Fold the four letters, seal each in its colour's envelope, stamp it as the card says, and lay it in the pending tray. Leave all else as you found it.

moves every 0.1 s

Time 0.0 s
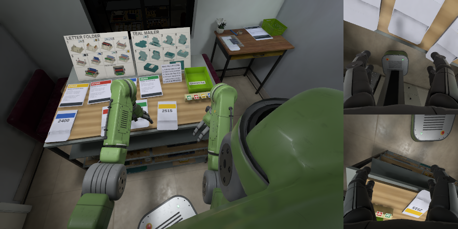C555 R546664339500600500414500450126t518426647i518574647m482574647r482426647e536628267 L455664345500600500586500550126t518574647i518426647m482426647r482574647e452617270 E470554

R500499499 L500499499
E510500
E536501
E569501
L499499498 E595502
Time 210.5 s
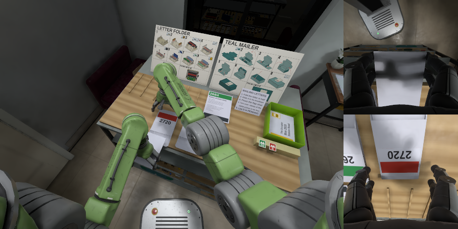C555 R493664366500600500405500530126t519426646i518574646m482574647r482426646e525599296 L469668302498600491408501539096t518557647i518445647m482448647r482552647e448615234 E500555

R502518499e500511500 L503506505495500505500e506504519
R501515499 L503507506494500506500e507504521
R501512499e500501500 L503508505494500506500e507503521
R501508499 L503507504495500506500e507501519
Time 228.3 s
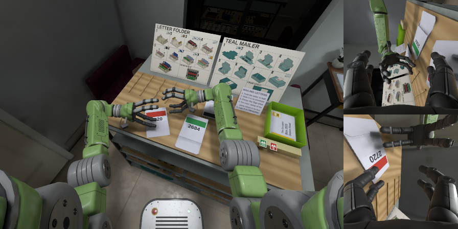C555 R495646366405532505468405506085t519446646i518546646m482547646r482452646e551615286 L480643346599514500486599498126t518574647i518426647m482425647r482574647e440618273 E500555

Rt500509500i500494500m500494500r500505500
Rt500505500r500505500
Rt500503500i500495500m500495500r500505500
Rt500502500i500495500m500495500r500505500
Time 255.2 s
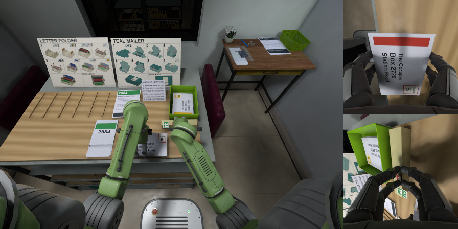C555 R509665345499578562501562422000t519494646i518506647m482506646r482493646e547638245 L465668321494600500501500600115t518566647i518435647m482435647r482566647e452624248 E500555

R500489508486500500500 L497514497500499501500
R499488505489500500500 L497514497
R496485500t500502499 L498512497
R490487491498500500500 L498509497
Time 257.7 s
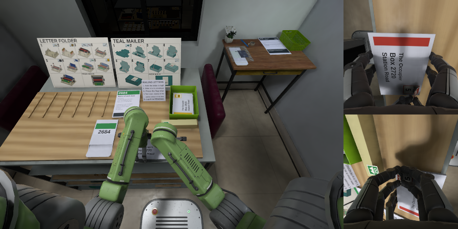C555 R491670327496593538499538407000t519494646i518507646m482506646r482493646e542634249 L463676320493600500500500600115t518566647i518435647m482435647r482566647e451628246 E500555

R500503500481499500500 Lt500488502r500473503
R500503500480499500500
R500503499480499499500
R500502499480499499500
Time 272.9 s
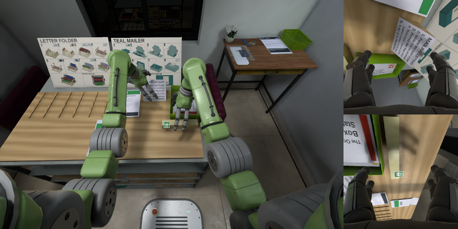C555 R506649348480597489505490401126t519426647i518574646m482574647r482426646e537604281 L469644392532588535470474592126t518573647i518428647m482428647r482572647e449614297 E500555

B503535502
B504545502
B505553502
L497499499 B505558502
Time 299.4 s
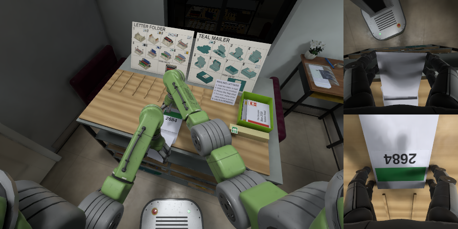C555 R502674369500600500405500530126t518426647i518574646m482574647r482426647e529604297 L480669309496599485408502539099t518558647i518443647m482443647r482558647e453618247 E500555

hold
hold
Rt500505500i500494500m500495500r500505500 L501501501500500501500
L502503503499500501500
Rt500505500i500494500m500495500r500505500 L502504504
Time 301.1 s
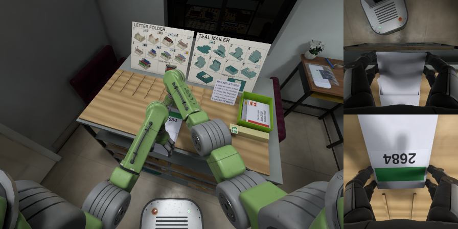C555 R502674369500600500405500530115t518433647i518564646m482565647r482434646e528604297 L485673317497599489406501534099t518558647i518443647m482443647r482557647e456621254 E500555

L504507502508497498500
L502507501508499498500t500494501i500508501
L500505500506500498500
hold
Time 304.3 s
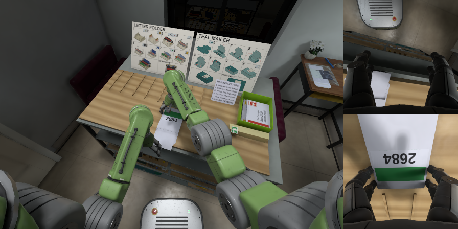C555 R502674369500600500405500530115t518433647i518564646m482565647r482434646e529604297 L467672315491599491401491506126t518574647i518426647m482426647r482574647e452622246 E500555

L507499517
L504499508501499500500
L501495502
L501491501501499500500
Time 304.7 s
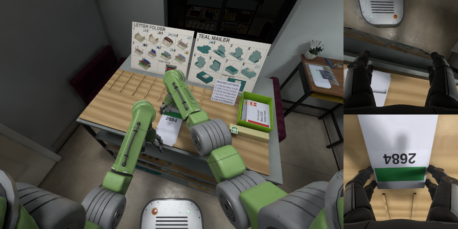C555 R502674369500600500405500531115t518433647i518564646m482565647r482434646e529604297 L469671319491599492400491504126t518574647i518426647m482426647r482574647e453622251 E500555

L504492507500497500500
L507497514500496500500
L506502512500497500500
L503506505500498500500
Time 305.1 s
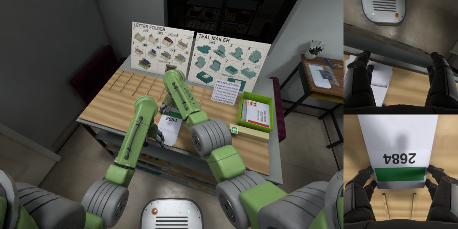C555 R502674369500600500405500530115t518433647i518564646m482565647r482434646e528604297 L470670323491599491400491500126t518574647i518426647m482426647r482574647e455620256 E500555

L501505501
L501502500501498500500
L503501503500495500500
L506501507500491500500
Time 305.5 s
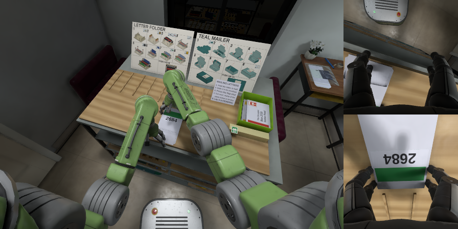C555 R502674369500600500405500531115t518433647i518565646m482565647r482434646e529604297 L472671325492599491400492494126t518574647i518426647m482425646r482574647e455620257 E500555

L507501510500489501500m500502501
L508501510500490501500
L508501511500492501500m500503501
L507501511500494500500m500504501
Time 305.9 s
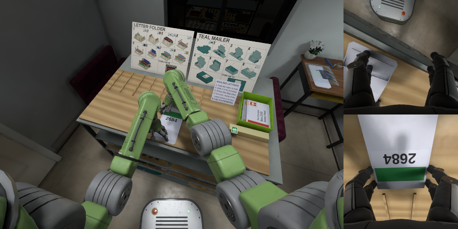C555 R502674369500600500405500531115t518433647i518565646m482565647r482434646e528604297 L475671330494599490402492481126t518574647i518426647m482424646r482574647e456619262 E500555

L504501507
Lm500504501
hold
hold
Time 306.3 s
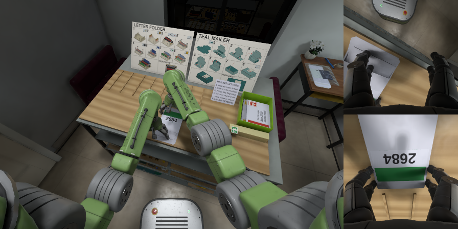C555 R502674369500600500405500531115t518433647i518565646m482565647r482434646e528604297 L476671331494599490402492480126t518574647i518426647m482426646r482574647e457618264 E500555

L498496496499501501500
L496492493499504501500
L493493487500509501500m500501501
Rt500509501r500519503 L490497482500512501500m500498500
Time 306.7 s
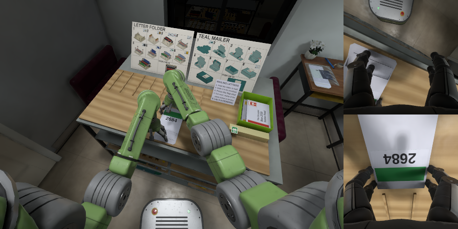C555 R502674369500600500405500530115t518433647i518565646m482565647r482434646e528604297 L474669329493599490401492486126t518574647i518426647m482428647r482574647e456618261 E500555

L491503484500510500500
L495507491500505500500
L499506498
L502502502500498501500
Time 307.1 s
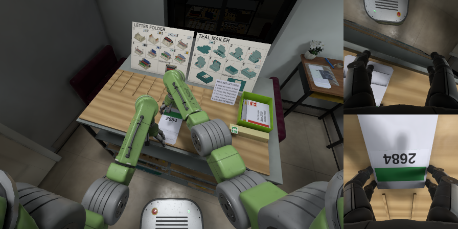C555 R502674369500600500405500531115t518433647i518565646m482565647r482434646e529604297 L471671325492599491401491495126t518574647i518426647m482426647r482574647e455620257 E500555

L506500506500493500500
L508500509500489500500
L508500511500490500500
L507499510500492500500
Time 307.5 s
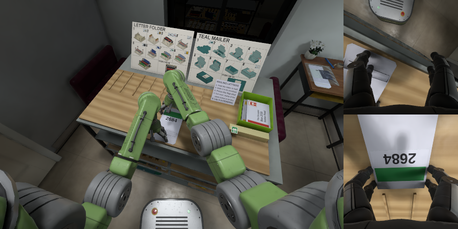C555 R502674369500600500405500531115t518433646i518565646m482565647r482434646e529604297 L474671329493599490402491482126t518574647i518426647m482426647r482574647e456619261 E500555

L505499507
L503498503
L500494499
L499490495
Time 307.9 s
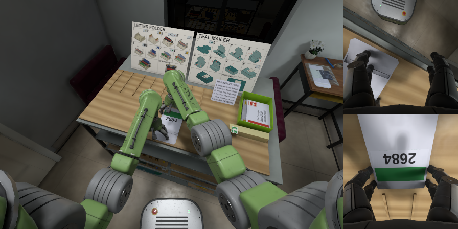C555 R502674369500600500405500530115t518433646i518564646m482565647r482434646e528604297 L475670330493599490403491480126t518574647i518426647m482426647r482574647e457617263 E500555

L495491484
L492493474
L490494467
L490494466
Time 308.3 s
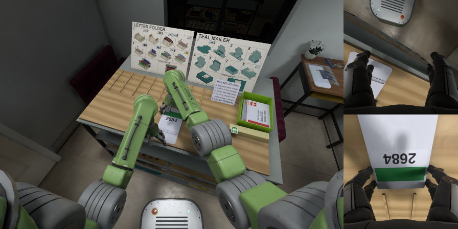C555 R502674369500600500405500531115t518433646i518565646m482565647r482434646e529604297 L472667319493599490402491480126t518574647i518426647m482426647r482574647e454616254 E500555

L491496472
L494498480
L497499490
hold
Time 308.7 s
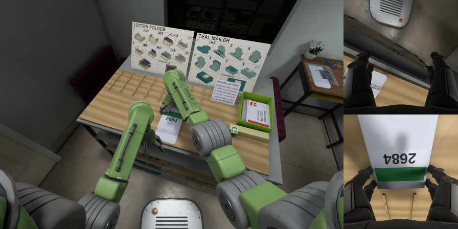C555 R502674369500600500405500531115t518433646i518564646m482565647r482434646e529604297 L469666313493599490402491480126t518574647i518426647m482426647r482574647e452615246 E500555

L500500499
hold
L500500498
R500499497497500501500 L499502496503499499500
R500497495494500502500 L498503493506499498500
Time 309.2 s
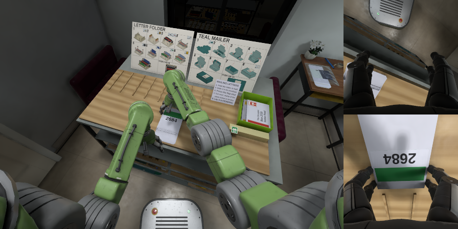C555 R502674369500600500405500531115t518433646i518564646m482565647r482434646e529603297 L469666312493599490402491480126t518574647i518426647m482426647r482574647e451616245 E500555

R499495493489500503500 L498501490508499497500
R497494492486500504500 L498497490510500497500
R497493491484500505500 L499494495512500497500
R498494491485500505500 L500494500512500497500
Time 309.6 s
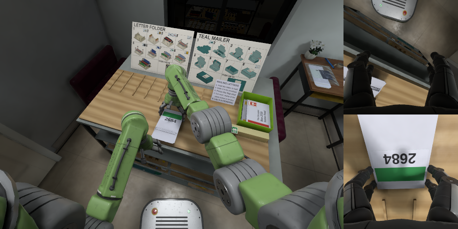C555 R501672366494598481405500530115t518433646i518564646m482565647r482434646e528596305 L469666310498600505402499478126t518574647i518426647m482426647r482574647e448619234 E500555

R499495493488500504500 L502493504509500497500
R500497495493500503500e499492511 L503491506507500497500e500519500
Re501520502 L503488507505500498500
Re501522498 L503486507504500499500
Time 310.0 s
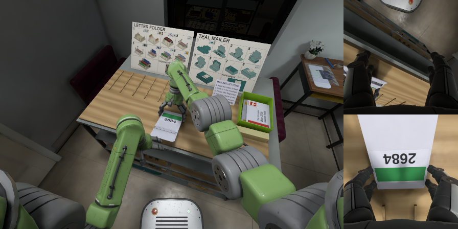C555 R500671363490595470405500530115t518433646i518564646m482565647r482434646e528592310 L469662312502599517403506478126t518574647i518426647m482426647r482574647e448625232 E500555

L504486508
R501499500 L504487510500500500500
R501500501503500499500 L505492513497500501500
R501501502506500498500 L506498516494500502500
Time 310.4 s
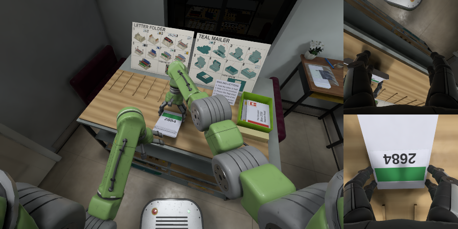C555 R500671364490595471405500530115t518433646i518564646m482565647r482434646e528592310 L471658317502599516403506478126t518574647i518426647m482426647r482574647e449623238 E500555

R502502503509500497500 L506504517492500503500
R502502504511500496500 L506509517492500503500
R502502504512500496500 L507513517491500503500
R502502505512500496500 L506515516490500503500
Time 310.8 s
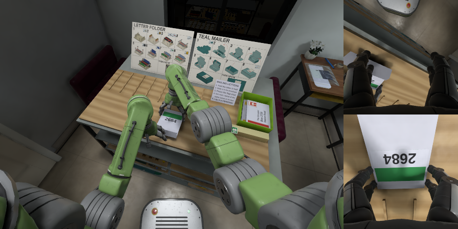C555 R501672366495598483405500530115t518433646i518564646m482565647r482434646e528598303 L473661323498600505402499478126t518574647i518426647m482426647r482574647e453620251 E500555

R502503505511500497500 L505515515490500503500
R502504504509500497500 L505514514491500503500
R502503502507500498500 L505511512494500502500
R501502501504500499500 L504509509497500501500
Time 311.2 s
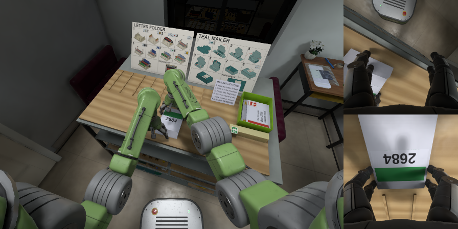C555 R502674369499600498405500531115t518433646i518564646m482565647r482434646e528603297 L475667330494599490403492479126t518574647i518426647m482426647r482574647e457617263 E500555

R501501499502500499500 L502508506
L502507504
L501506502m500499499
R500501499 L501504500
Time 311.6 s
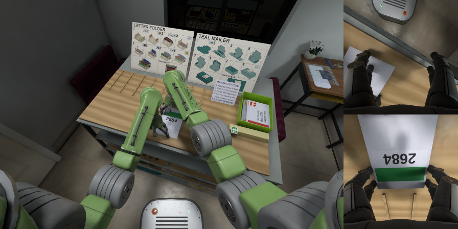C555 R502674369500600500405500531115t518433646i518564646m482565647r482434646e529604297 L476670333494599489403491479126t518574647i518426647m482426647r482574647e458619266 E500555

L500504499
L500503499m500499500
L499498497
L498493493
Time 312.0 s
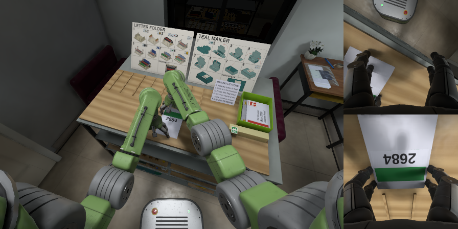C555 R502674370500600501405500531115t518433646i518564646m482565647r482434646e528604297 L476670333495599490402493479126t518574647i518426647m482426646r482574647e457619266 E500555

L497487488
Re501525499 L496485484
L497489488
hold
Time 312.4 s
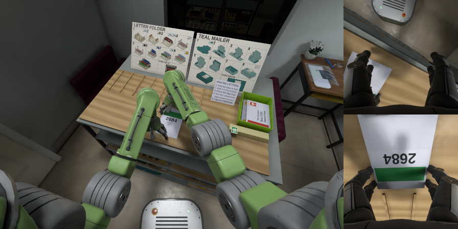C555 R502674369500600500405500530115t518433646i518564646m482565647r482434646e528604297 L474665328494599490403492479126t518574647i518426647m482425646r482574647e456616261 E500555

L500499499
hold
L500499500
L497498502500501497500
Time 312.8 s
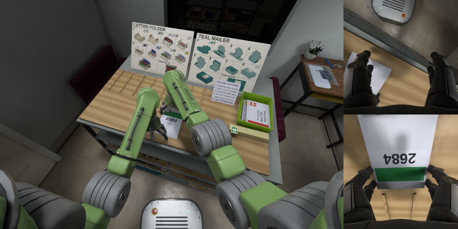C555 R502674369500600500405500530115t518433646i518564646m482565647r482434646e528604297 L474665327493599490403491479126t518574647i518426647m482425646r482574647e456616261 E500555

R501500499500500500500 L492495506501503492500
R501494499501500503500e503503498 L485490513502505486500
R501486499501500506500e507507494 L480487518503507481500e494499505
R502476499503500510500 L479485521503508477500e486496514
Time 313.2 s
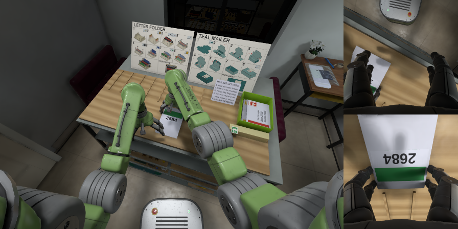C555 R502671369496600501405496531115t518433646i518564646m482565647r482434646e530605295 L469661332511599492402510485126t518574647i518426647m482425646r482574647e453615262 E500555

R502471498504500514500 L482485520503507475500e484497519
R503473498504498520500 L493486516503505474500e485498517
R503480498504496524500 L505488511503502473500e487500510
R503483500504495526500 L514489509503500473500e490501507
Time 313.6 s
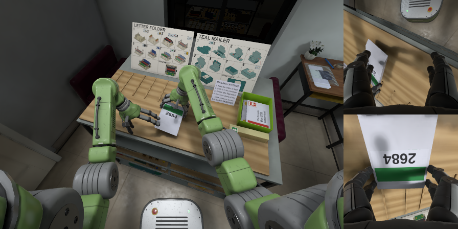C555 R502662369470595507409469527115t518433646i518564646m482565647r482434646e538607289 L467656340546588493411546494126t518574647i518426647m482425646r482574647e447615268 E500555

R503486500504495527500 L517490507503499473500
R503487500504495527500t500509502m500485502r500520503 L518490507502499473500
R502488499504495526500 L518490507502499473500
R501488499504495526500 L518490507503499473500
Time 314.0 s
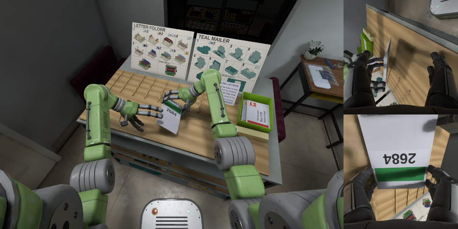C555 R502656369437577509425436518115t518433646i518564646m482565647r482434646e546611287 L475652343576564496435576495126t518574647i518426647m482425646r482574647e443617270 E500555

R501488499504495526500 L517491507503499473500
R502488499503495527500 L518491507502500472500
R502488500503495527500 L518491507502500472500
R501488500504495527500 L518491507502499473500
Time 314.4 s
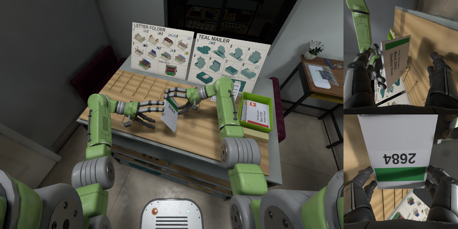C555 R502650369412548506453412510115t518433647i518564646m482565646r482434646e552614288 L483647347595530498470595497126t518574647i518426647m482425646r482574647e442620274 E500555

R501489500504495526500 L517492506502499475500
R501489500504496526500 L513494504502499481500
R500489500504496524500 L509495502502499487500
R500491499503497519500e503507515 L505497501501499493500e501501503
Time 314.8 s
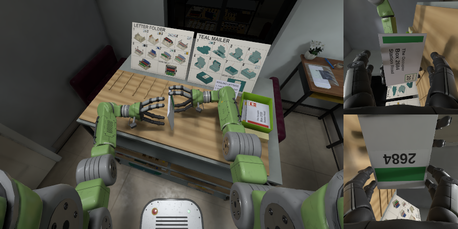C555 R501646370401517503484401503115t518433647i518564646m482565646r482434646e555616294 L488644349600504499496600500126t518574647i518426647m482425646r482574647e442623276 E500555

R500493499502498514500e501505507 L502499499e500501502
R500496498 Le500502501
R500497498501499502500
hold
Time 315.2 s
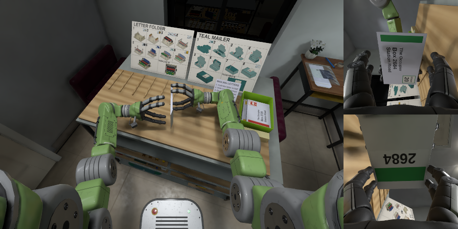C555 R501641370400500500500400500115t518433647i518564646m482565646r482434646e556616297 L489642349600500500500600500126t518574647i518426647m482425646r482574647e442622276 E500555

R499499499500500500500
hold
hold
hold
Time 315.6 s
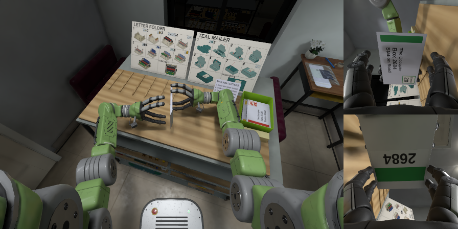C555 R501642370400500500500400500115t518433647i518564646m482565646r482434646e555616297 L489642349600500500500600500126t518574647i518426647m482425646r482574647e442622276 E500555

hold
R500499498
R500499497 L500498498
hold
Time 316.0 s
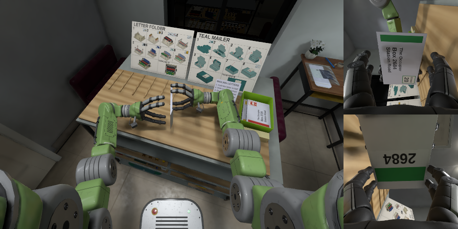C555 R501642369400500500500400500115t518433647i518564646m482565646r482434646e555616296 L489642349600500500500600500126t518574647i518426647m482425646r482574647e442622276 E500555

hold
hold
L507500499t500498499i500503499m500503500r500497500
L513500498501500500500t500497501i500506502m500506502r500494502
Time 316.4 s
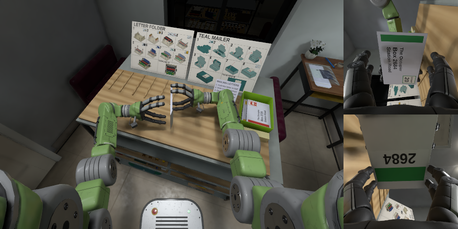C555 R501642369400500500500400500115t518433647i518564646m482565646r482434646e555616296 L490642349600500500500600500126t518573647i518427647m482426647r482573647e443622276 E500555

L517499498t500499500i500501500m500502500r500498500
L517499498t500498501i500503501m500504501r500496501
L515500498501500500500t500494501i500509502m500509502r500491502
L511499499t500500499i500500499m500501500r500499500
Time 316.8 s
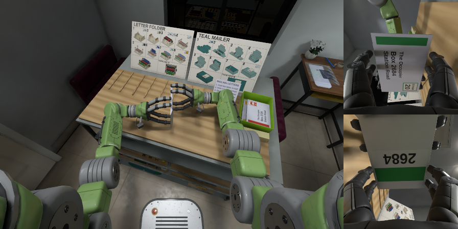C555 R501641369400500500500400500115t518433647i518564646m482565646r482434646e555616296 L496642349600500500500600501121t518570648i518432648m482432648r482568648e445623275 E500555

L506499499i500496499m500496499r500504499
L502499499i500494498m500494498r500505498
Li500497499m500496499
Lm500499499r500501499
